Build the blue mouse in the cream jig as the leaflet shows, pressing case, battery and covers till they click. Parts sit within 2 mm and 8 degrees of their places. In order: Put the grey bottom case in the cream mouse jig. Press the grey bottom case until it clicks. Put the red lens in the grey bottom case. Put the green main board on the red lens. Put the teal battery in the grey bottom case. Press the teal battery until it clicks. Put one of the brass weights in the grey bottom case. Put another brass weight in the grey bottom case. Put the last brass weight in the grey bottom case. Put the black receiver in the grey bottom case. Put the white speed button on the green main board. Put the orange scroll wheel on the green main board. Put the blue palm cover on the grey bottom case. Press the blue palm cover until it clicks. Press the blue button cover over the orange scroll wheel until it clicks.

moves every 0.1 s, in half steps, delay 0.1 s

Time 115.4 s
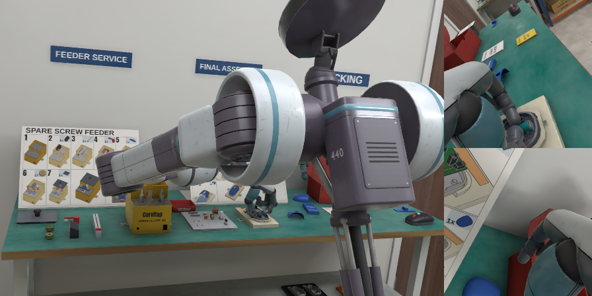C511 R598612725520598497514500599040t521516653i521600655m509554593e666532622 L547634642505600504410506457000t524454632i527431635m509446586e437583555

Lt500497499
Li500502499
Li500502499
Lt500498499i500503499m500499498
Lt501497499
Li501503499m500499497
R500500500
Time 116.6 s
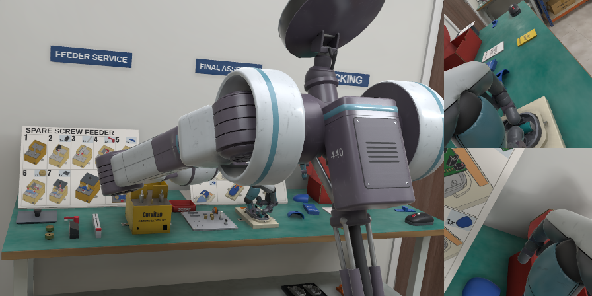C511 R598611725520598497514500599040t521516653i521600655m509554593e666532622 L547633642505600504410506457000t524457633i527427635m509446591e437583555

hold
hold
L497496499
L490480498500496500500
L472468497500492500500
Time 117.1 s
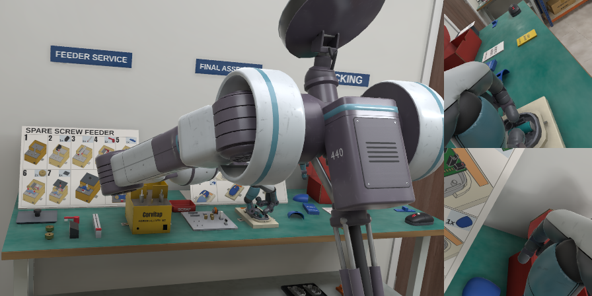C511 R598611725520598497514500599040t521516653i521600655m509554593e666532622 L546632642505600504411506456002t524458633i527425635m508446593e436582554

L442476494498482501500
L416492491496474502500
L400502489496468502500
L398502490496466502500e443486439
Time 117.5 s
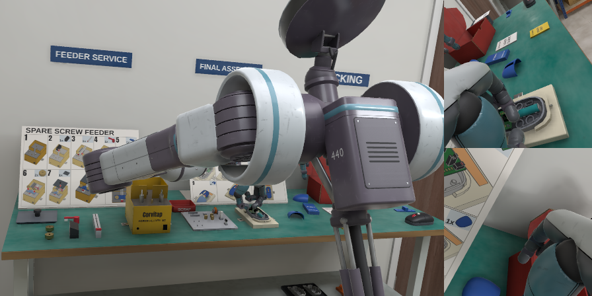C511 R598611725520598497514500599040t521516653i521600655m509554593e666532622 L531629640504600504419505441002t524458633i527425635m508446593e427580545

L398502490496468502500
L400500489497468504500
L405502489497470504500
L413502490497472504500
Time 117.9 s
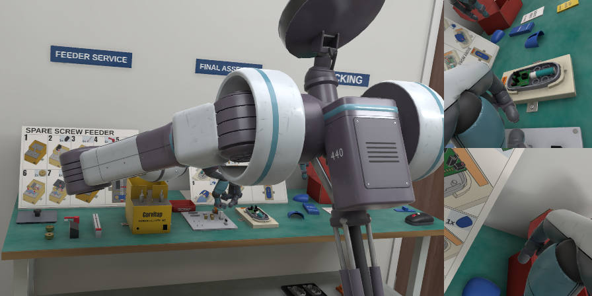C511 R598611725520598497514500599040t521516653i521600655m509554593e667532622 L511629638502600502435503424002t524458633i527425635m508446593e417578533

L433502494498478501500
L455502494498486501500
L479502497
L494500501501498502500e497494499
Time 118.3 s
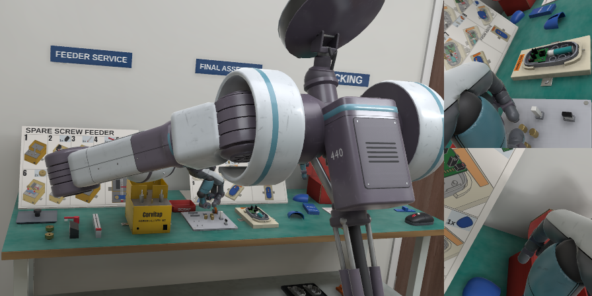C511 R598611725520598497514500599040t521516653i521600655m509554593e666532622 L500629636501600501443501418002t524458633i527425635m508446593e413577526

Le499492503
hold
hold
L510514493
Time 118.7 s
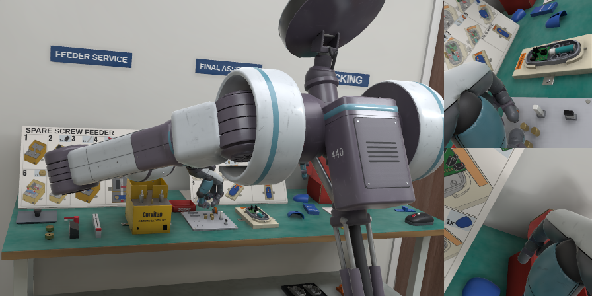C511 R598611725520598497514500599040t521516653i521600655m509554593e666532622 L500629637500600502444502417002t524458633i527425635m508446593e413576527

L519526489
L519530489
L511522495500500500500
L505520497
